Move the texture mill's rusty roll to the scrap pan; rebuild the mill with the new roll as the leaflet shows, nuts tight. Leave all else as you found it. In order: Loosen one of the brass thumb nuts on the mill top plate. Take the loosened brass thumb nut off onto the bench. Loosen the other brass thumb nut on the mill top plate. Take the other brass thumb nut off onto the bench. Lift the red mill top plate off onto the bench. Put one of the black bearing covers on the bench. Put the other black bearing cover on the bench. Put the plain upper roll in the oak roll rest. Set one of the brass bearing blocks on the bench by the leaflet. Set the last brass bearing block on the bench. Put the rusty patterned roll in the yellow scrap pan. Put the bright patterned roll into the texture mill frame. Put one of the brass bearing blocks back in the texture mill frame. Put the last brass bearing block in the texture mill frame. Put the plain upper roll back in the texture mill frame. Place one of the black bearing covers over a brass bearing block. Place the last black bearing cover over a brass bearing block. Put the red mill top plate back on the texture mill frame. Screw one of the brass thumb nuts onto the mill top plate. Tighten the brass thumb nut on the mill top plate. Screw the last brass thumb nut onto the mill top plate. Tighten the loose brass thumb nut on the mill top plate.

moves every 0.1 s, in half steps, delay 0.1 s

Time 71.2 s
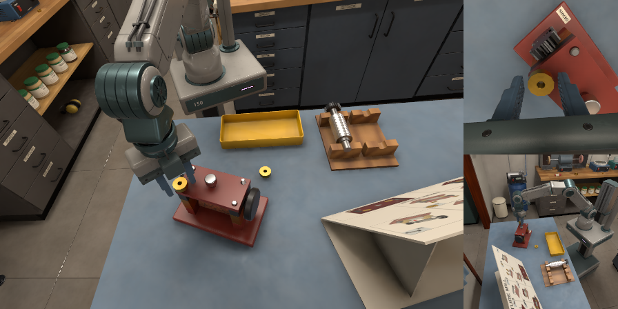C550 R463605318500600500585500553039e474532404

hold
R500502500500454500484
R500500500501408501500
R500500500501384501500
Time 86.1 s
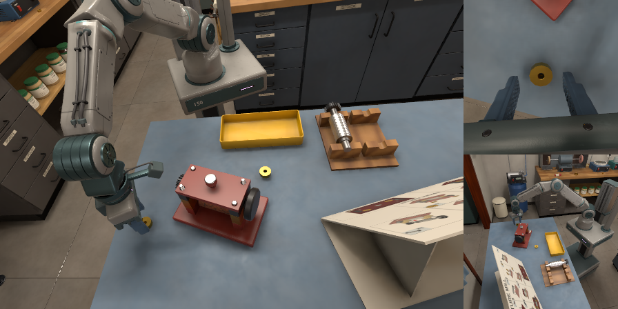C550 R434624312500600500539500408050e435541397

R550410506500524500500
R571422510500534500500
R588438513499542499500
R601452514499548499500
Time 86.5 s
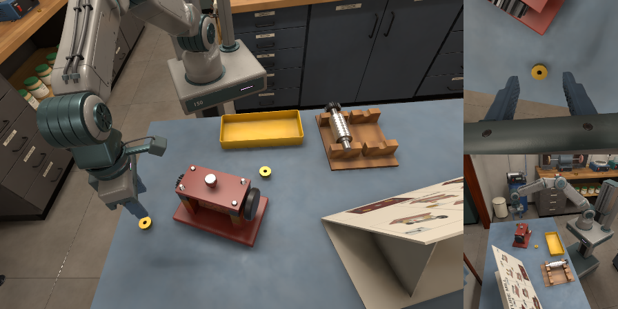C550 R445607314500600500520500402050e443534401

R608462516500552500500
R610466516501554499500
R608468516501552499500
R591472513499546499500
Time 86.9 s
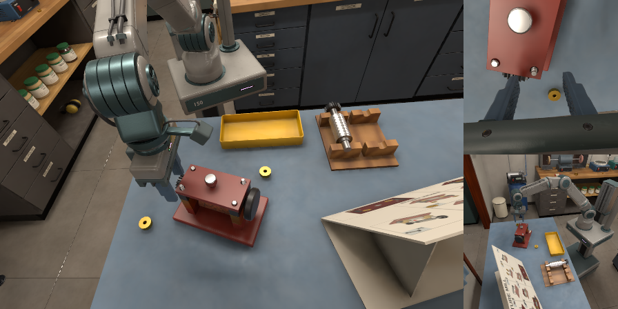C550 R467599317500600500484500401050e454530403

R571480510500534500500
R537490505500520500500
R513496501
hold
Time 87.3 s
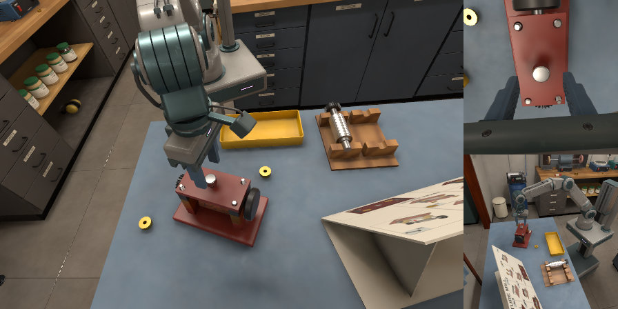C550 R479596318499600500464500407050e460530404

hold
hold
hold
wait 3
R500524497
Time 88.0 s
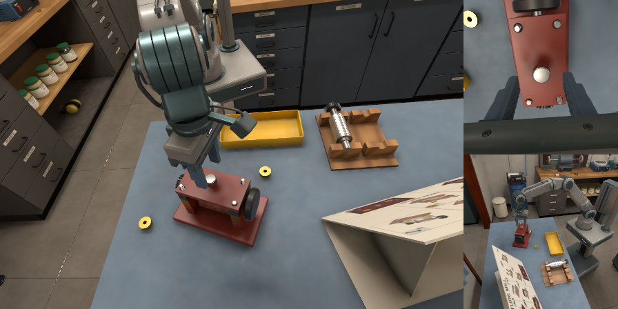C550 R479596319500600500464500407050e459530404

R500546497
R499552499
R499538499
R499522501
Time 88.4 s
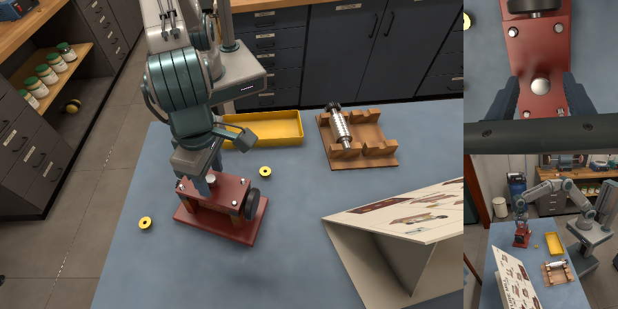C550 R479604318500600500464500407050e459531403

hold
R500500500
hold
hold
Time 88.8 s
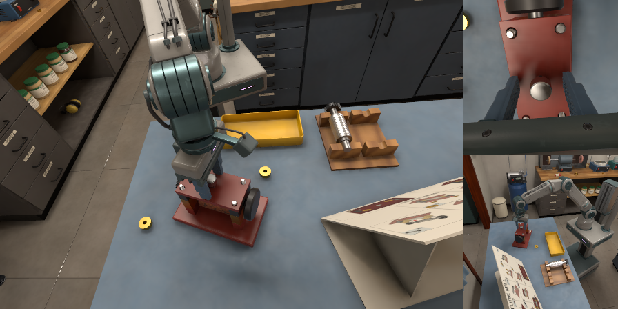C550 R479605318500600500464500407050e459531402

R500500500500500500466
hold
hold
hold
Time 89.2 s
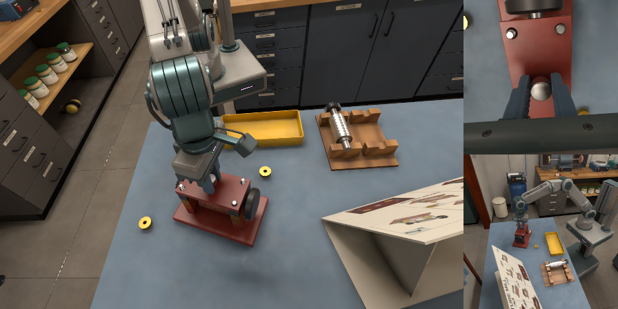C550 R479606318500600500464500407023e459531402

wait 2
R500474500500500500490
R496450504
R482436527
R465448556
R451468581
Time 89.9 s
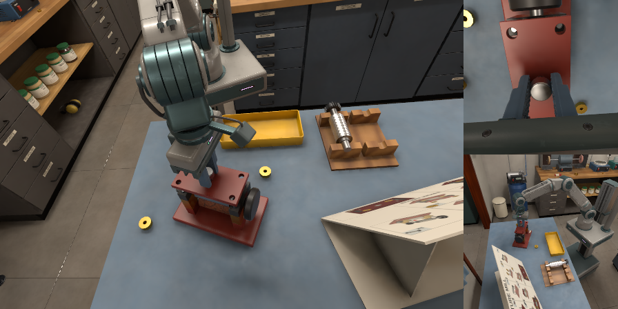C550 R477598321500600500464500407023e457526409

R443492595
R438508601
R438518601
R440526595
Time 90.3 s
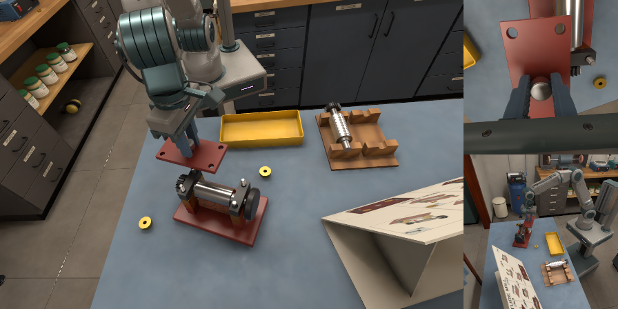C550 R465598340500600499464499407023e453514427

R446538590
R454554573
R464568557
R478578537
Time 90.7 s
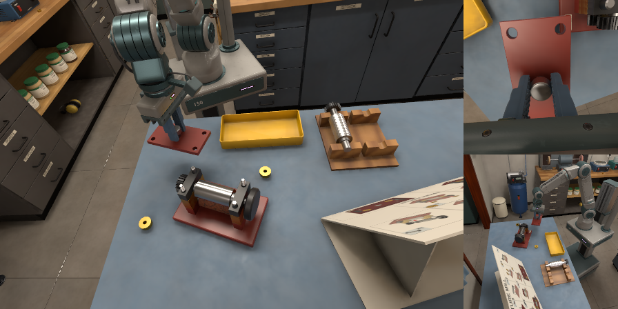C550 R455608356500600499464499407023e452510436

R488580524
R494572511
R499560504
R500534500
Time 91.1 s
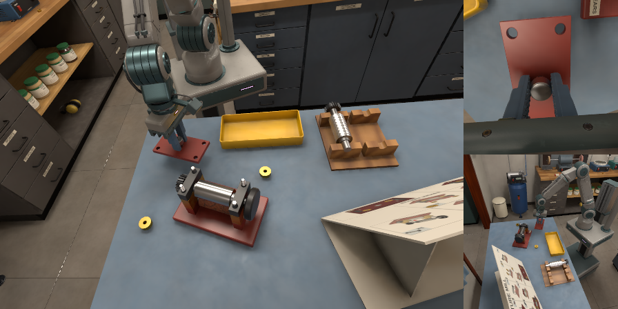C550 R452624361500600500464500407023e450513430

hold
hold
hold
hold
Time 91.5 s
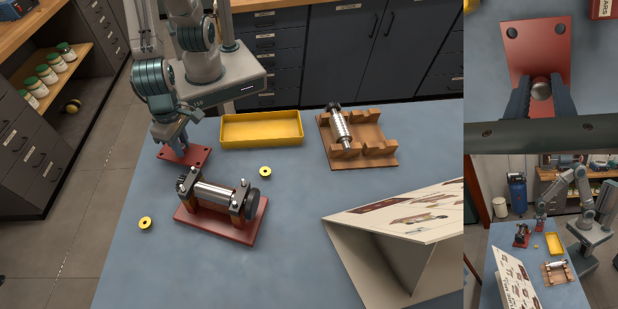C550 R453628361500600500464500407023e450513429

R499510501
R499526501
R500530503
R501520501
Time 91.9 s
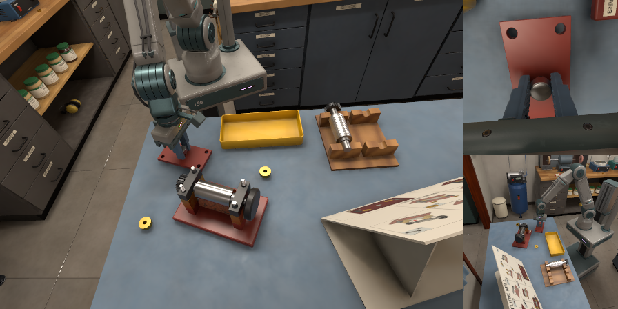C550 R452632360500600500464500407023e449515426

R501506501
hold
hold
R500496500
hold
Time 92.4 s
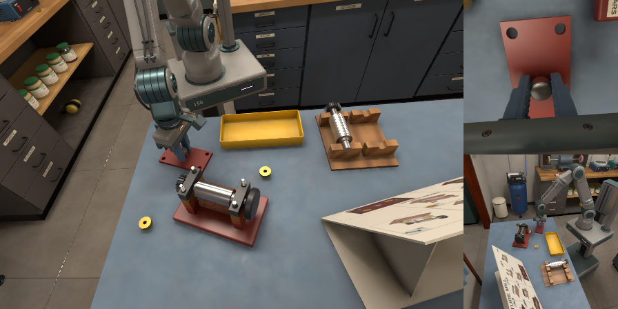C550 R452633361500600500464500407023e449515426

hold
hold
R500500500500500500527
hold
hold
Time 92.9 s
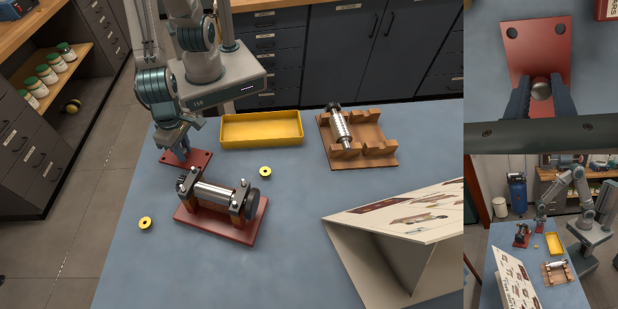C550 R452633360500600500464500407041e449515426

hold
hold
hold
R501476501501500499540
R501450501
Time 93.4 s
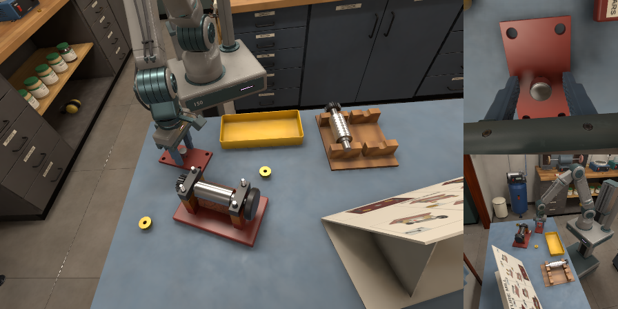C550 R453631361500600500464500407065e449514427

R500422500
R500412497
R507406490
R517408480
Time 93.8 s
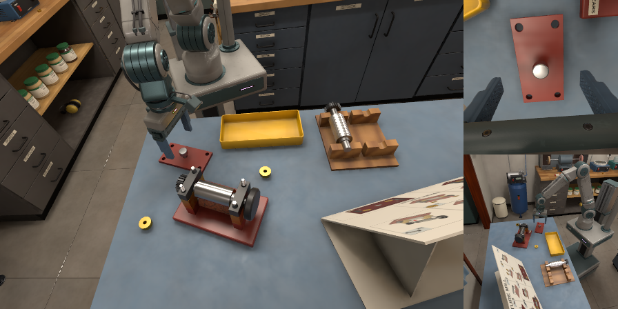C550 R453614360500600500464500407090e451510435

R532420461
R546436444
R559460429
R567480420
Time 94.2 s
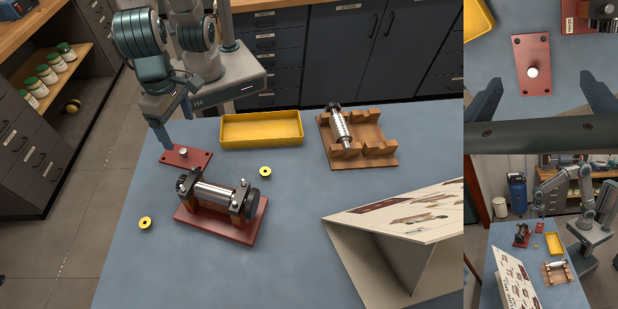C550 R461601350500600500464500407090e453512432

R570494417
R570498414
R573500414
R573502414
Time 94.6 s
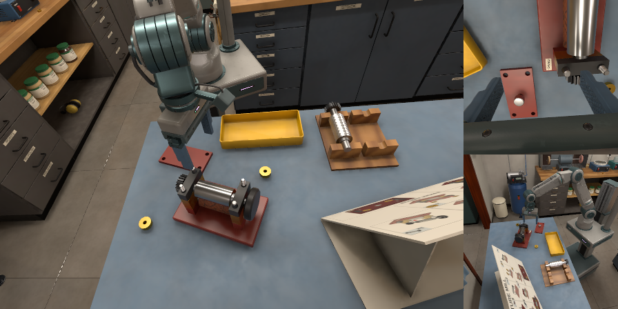C550 R476600333500600501464501407090e457520416

R573502414
R568500419497500500500
R557500430
R543500447
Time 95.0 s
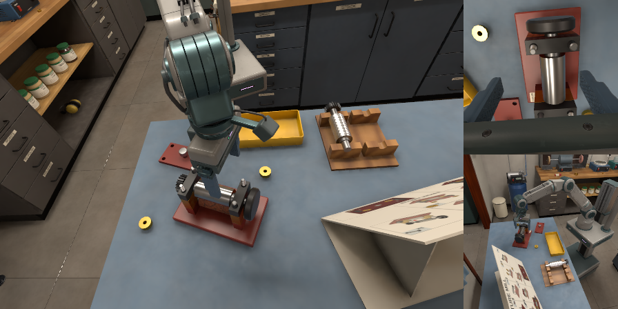C550 R489600317500600500464500407090e465533401

R524500470
hold
hold
hold
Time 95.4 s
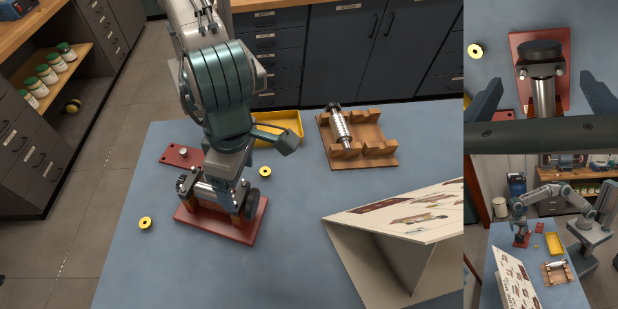C550 R492600313500600500464500407090e467537397

hold
R500522500
R499542499
R499556499
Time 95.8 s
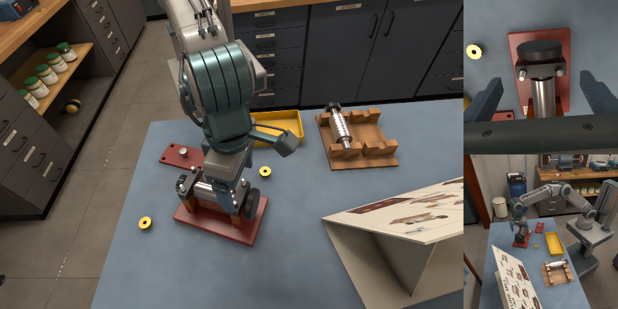C550 R492604313500600500464500407090e467538397

R497554500
R499544501
R500534500
R500518500
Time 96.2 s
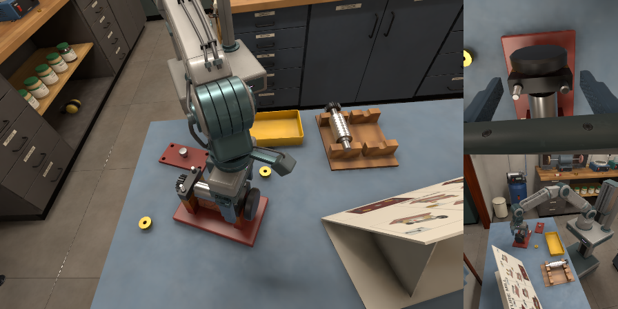C550 R492613313500600500464500407090e466539396

hold
hold
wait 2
R500500500500500500474
hold
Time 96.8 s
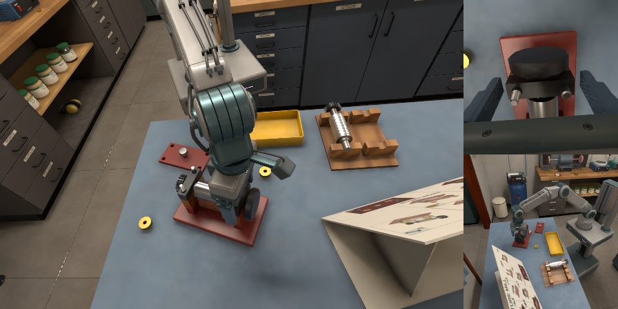C550 R492614313500600500464500407090e466539396

hold
hold
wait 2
R501476499500500500490
R501452499
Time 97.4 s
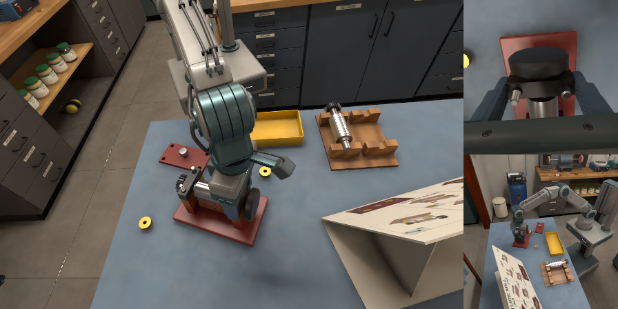C550 R492613313500600500464500407071e466539396

R500432500
R506432503
R528444514
R554462528
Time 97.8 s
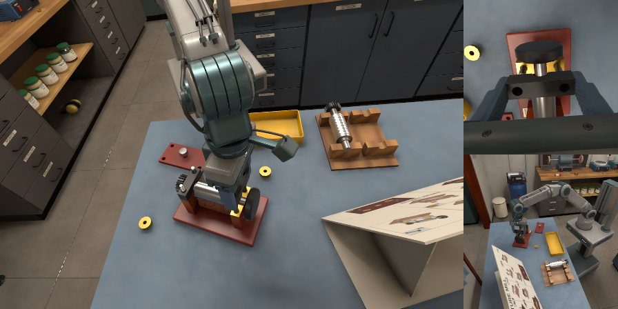C550 R494600314500600500464500407071e468537398

R577492539
R585518544
R583542541
R573556537
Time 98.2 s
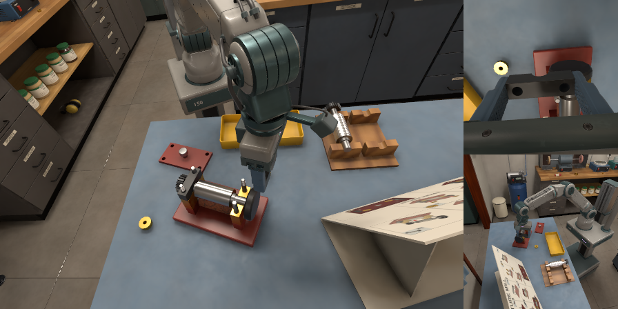C550 R510603322500600500464500407071e474534402

R554568528
R538578521
R523582511
R513580507
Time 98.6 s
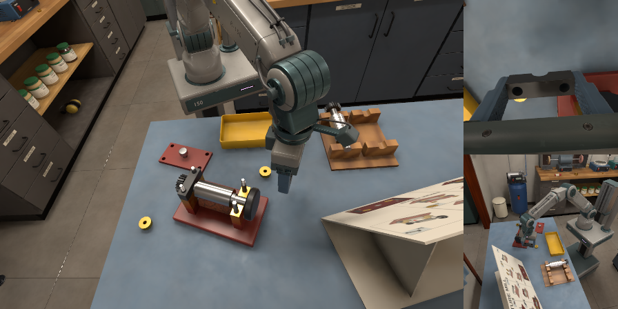C550 R519618326500600500464500407071e478536401

R504570504
R501558504
R501534501500498500500
R500510500
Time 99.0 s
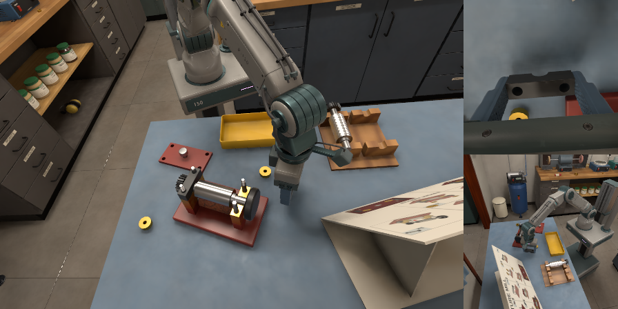C550 R520630327500600500464500407071e479539398

R500498500
hold
hold
R500514500
R500528500
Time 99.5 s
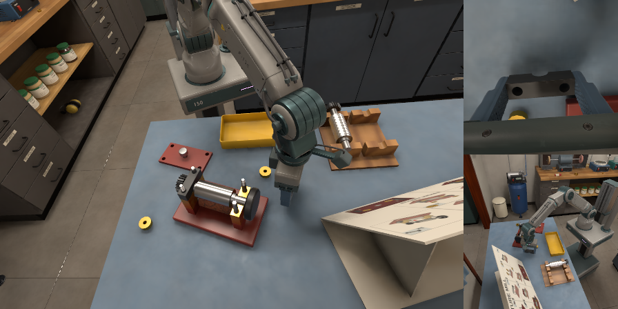C550 R520630327500600500465500407071e480540398

R500534500
R500522500
R499510501
hold
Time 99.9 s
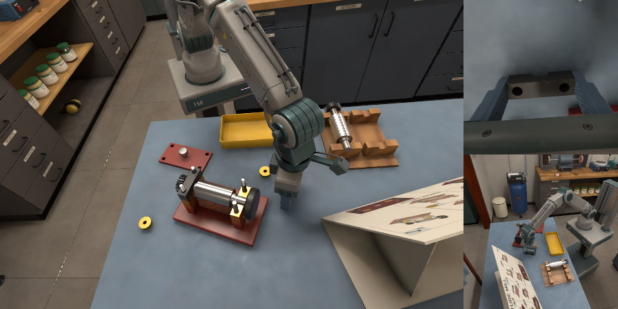C550 R520635327500600500464500407071e480541397

hold
R500500500
hold
hold
hold
R500498500
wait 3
R500500500500500500519
hold
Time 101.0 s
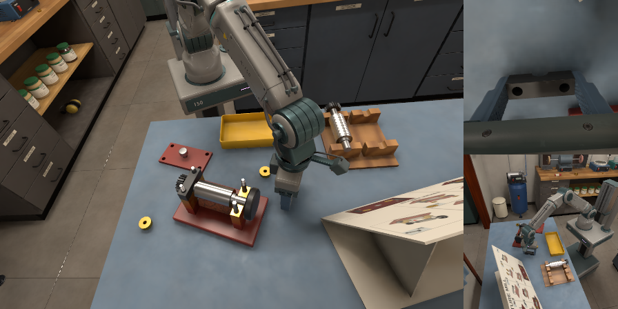C550 R520635327500600500465500407073e480541397

hold
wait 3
R499480501
R499458501
R499436501
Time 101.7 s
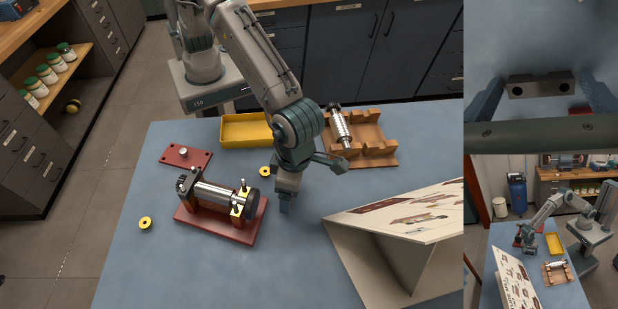C550 R520633327500600500465500407090e480540398

R500426500
R497414497
R490408499
R476410499
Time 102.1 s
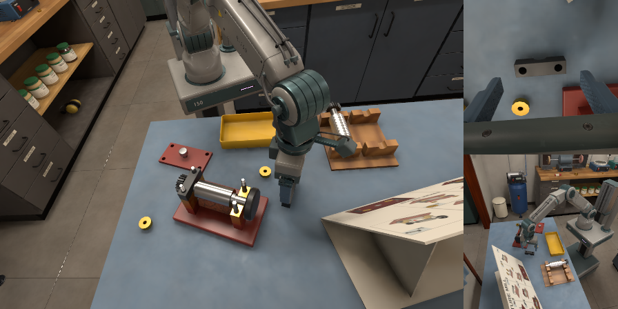C550 R519617327500600500465500406090e478535402

R458418498
R432434495500502500500
R412452495
R400474494
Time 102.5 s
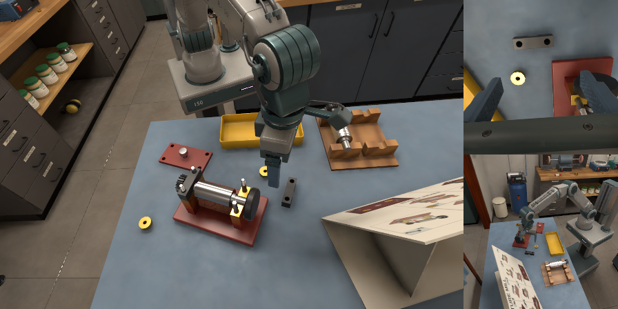C550 R509602326500600500464500407090e472529406

R392490493
R390498493
R390500493
R391500494
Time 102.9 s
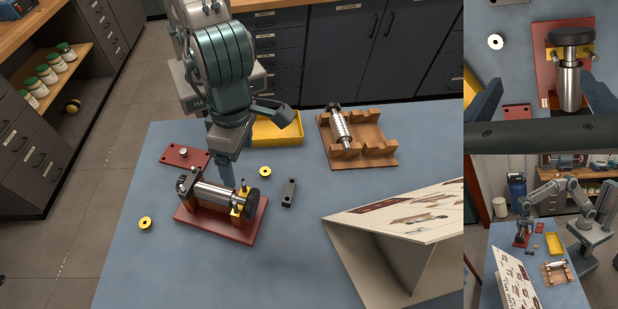C550 R487600325500600500464500407090e462526408

R395500496
R412498495
R433500497
R463502498
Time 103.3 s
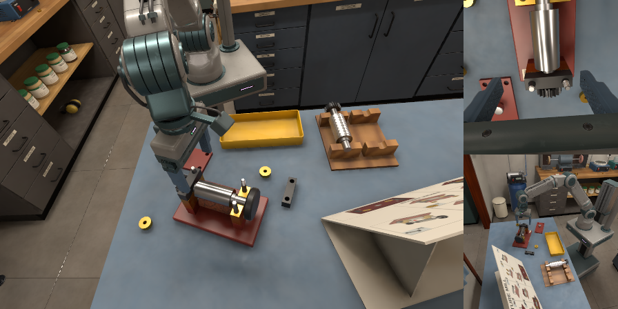C550 R468600324500600500464500407090e455525410

hold
hold
hold
hold
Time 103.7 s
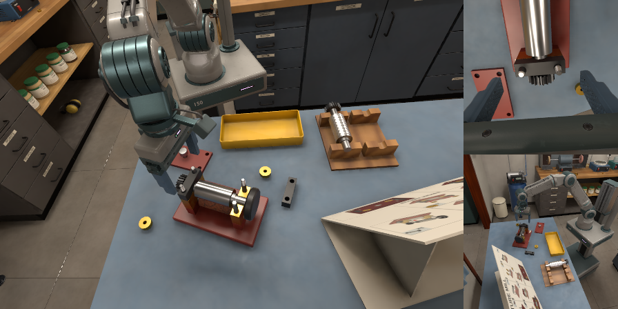C550 R465600323500600500464500407090e454525410

R500520500
R500540500501502501500
R500554500
R501552501
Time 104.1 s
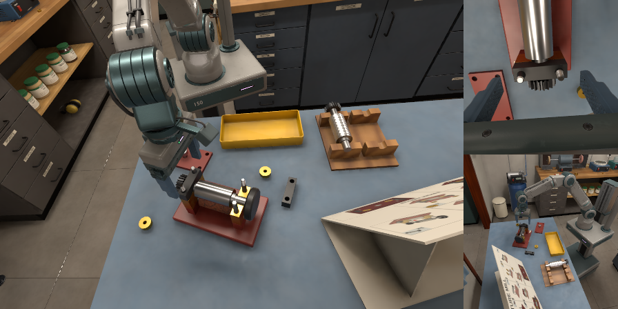C550 R465607323500600500463500407090e454526408

R501544501
R500534500
R500518500
hold
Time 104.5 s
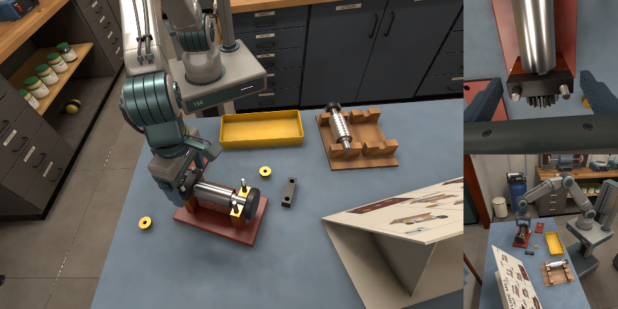C550 R465614323500600501463500407090e454528406

hold
hold
hold
R500500500499500499474
hold
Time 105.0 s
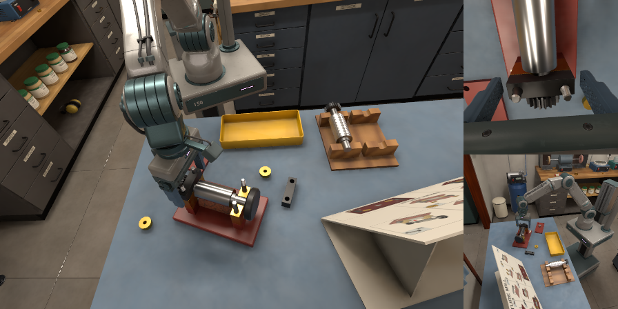C550 R465614324500600500463500407090e454528407

R500500500500500500500
hold
hold
hold
